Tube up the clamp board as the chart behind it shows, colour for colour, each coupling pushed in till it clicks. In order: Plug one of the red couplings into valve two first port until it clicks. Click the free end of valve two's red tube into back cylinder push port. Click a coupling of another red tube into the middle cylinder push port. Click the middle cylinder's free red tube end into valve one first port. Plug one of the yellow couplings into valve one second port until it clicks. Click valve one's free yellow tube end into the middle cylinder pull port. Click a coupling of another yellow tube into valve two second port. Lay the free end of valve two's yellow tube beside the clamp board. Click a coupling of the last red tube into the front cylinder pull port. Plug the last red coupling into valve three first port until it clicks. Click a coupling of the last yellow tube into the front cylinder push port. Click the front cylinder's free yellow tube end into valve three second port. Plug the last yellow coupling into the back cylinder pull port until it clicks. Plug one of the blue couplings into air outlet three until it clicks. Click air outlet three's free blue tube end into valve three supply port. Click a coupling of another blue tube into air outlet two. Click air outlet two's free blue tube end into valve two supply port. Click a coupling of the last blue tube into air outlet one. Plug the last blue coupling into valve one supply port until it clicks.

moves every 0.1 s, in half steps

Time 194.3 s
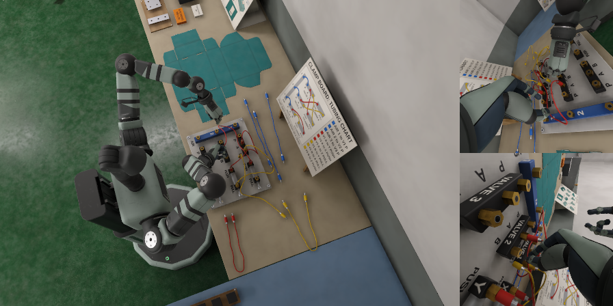C570 R480880391571571503497499600000t512534604i514542605m505537559r492534553e472793331 L467854423500600500427500569013t512478604i513443606m506463562r492466555e384793455

hold
Rr500501498
Rt501504499
hold
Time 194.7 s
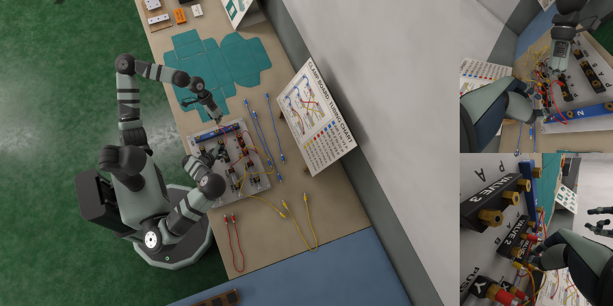C570 R480880391571571503497499600000t512534604i514542605m505537557r492535551e472793331 L467854423500600500427500569013t512478604i513443606m506463562r492466555e384793455

hold
Ri501496499
hold
hold
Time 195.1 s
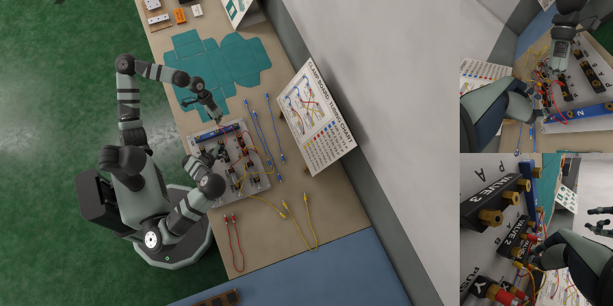C570 R480880391571571503497499600000t512534604i514542605m505537557r492535551e472793331 L467854423500600500427500569013t512478604i513443606m506463562r492466555e384793455

hold
Rt500504498
hold
Rt500503498
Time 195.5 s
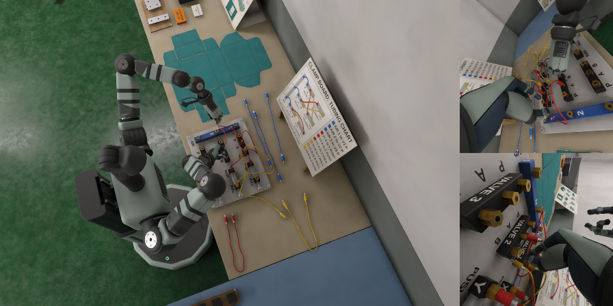C570 R480880391571571503497499600000t512533604i515542605m505537557r492535551e472793331 L467854423500600500427500569013t512478604i513443606m506463562r492466555e384793455

hold
hold
hold
hold
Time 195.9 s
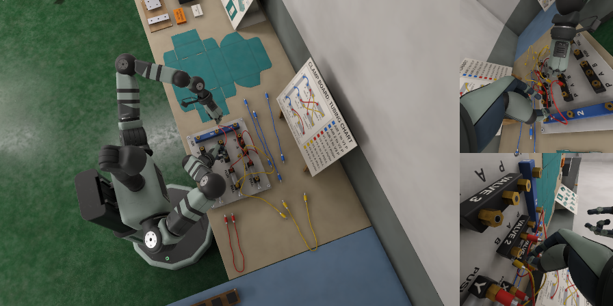C570 R480880391571571503497499600000t512533604i515542605m505537557r492535551e472793331 L467854423500600500427500569013t512478604i513443606m506463562r492466555e384793455

Ri501497499
hold
hold
Ri500498499
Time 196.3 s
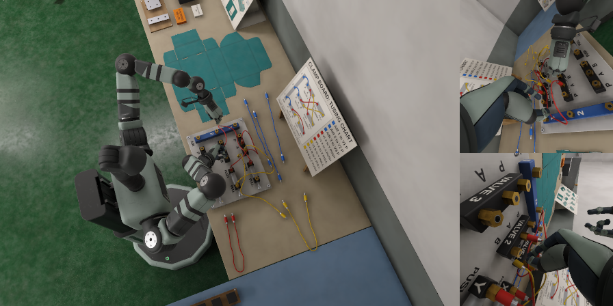C570 R480880391571571503497499600000t512532604i515541605m505537557r492535551e472793331 L467854423500600500427500569013t512478604i513443606m506463562r492466555e384793455

hold
hold
hold
hold
